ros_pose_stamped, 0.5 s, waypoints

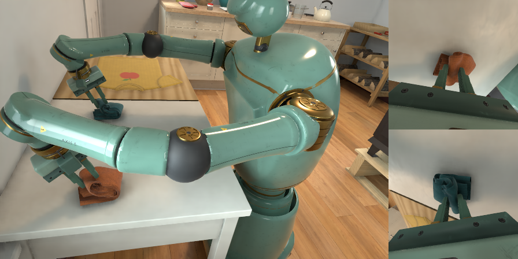R 635 -196 828, -38 -14 -91, 85 32 -41, 21. L 632 189 829, -36 -19 -91, -81 -41 41, 25. Base. Camera 528 666 1280, -24 -81 -54, -97 21 12
right_pose: {position: {x: 0.6345, y: -0.1960, z: 0.8280}, orientation: {x: -0.556, y: -0.805, z: 0.171, w: 0.121}}
right_gripper: {position: 0.0209}
left_pose: {position: {x: 0.6316, y: 0.1895, z: 0.8287}, orientation: {x: 0.834, y: -0.511, z: -0.109, w: 0.178}}
left_gripper: {position: 0.0250}
base: {forward: 0.0000, left: 0.0000, turn_left: 0.000}

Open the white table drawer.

right_pose: {position: {x: 0.6445, y: -0.1933, z: 0.8372}, orientation: {x: -0.556, y: -0.812, z: 0.148, w: 0.100}}
right_gripper: {position: 0.0299}
left_pose: {position: {x: 0.6410, y: 0.1935, z: 0.8379}, orientation: {x: 0.841, y: -0.511, z: -0.093, w: 0.152}}
left_gripper: {position: 0.0303}
